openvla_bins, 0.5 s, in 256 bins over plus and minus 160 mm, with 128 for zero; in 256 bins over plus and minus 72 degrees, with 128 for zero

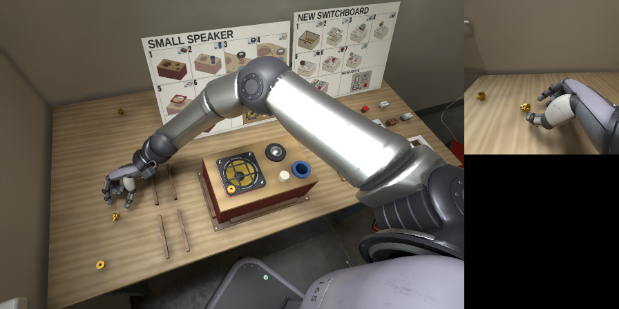R -288 121 594, -19 95 23, -98 -20 1, 18, tips 13 18 105, 13 61 105, 5 36 62, -8 34 55. Base. Camera 630, 9 -52 -85

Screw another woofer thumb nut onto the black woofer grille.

122 142 127 140 129 125 58 128 128 128 128 128 128 128 128 128 128 128 128 128 128 128
